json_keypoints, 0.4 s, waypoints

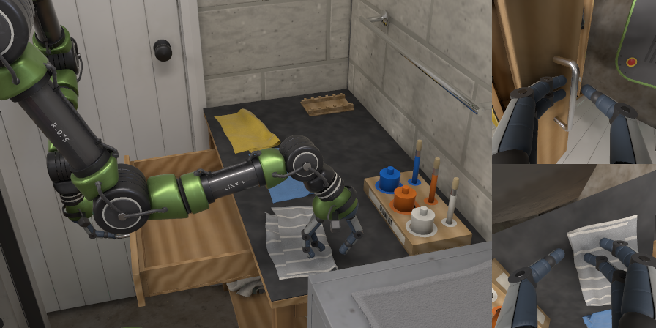R 627 -239 850, -1 0 -100, -97 25 1, 40, tips 0 -23 145, 12 46 146, -12 22 147. L 170 133 718, 64 0 -77, -77 0 -64, 23, tips 0 20 145, 12 -20 146, -12 -19 146. Base. Camera 277 -1118 1649, 17 83 -53, 97 -22 -5
{"right": {"points": [628.7, -238.2, 970.4, 656.3, -246.0, 850.1, 598.4, -231.2, 850.7], "thumb": [0.0, -23.1, 145.2], "index": [11.5, 45.8, 146.5], "middle": [-11.5, 21.9, 146.7]}, "left": {"points": [92.6, 133.8, 809.9, 153.3, 133.3, 704.3, 186.0, 133.4, 731.6], "thumb": [0.0, 20.3, 145.3], "index": [11.5, -19.5, 146.3], "middle": [-11.5, -19.1, 146.5]}, "base": [0.0, 0.0, 0.000]}

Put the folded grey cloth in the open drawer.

{"right": {"points": [628.7, -238.3, 970.7, 656.4, -246.1, 850.4, 598.3, -231.2, 851.0], "thumb": [0.0, -23.2, 145.3], "index": [11.5, 45.9, 146.4], "middle": [-11.5, 22.5, 146.6]}, "left": {"points": [79.2, 131.4, 871.1, 128.6, 130.3, 759.7, 164.1, 130.1, 783.6], "thumb": [0.0, 21.1, 145.3], "index": [11.5, -19.8, 146.3], "middle": [-11.5, -19.1, 146.6]}, "base": [0.1, -0.1, 0.000]}
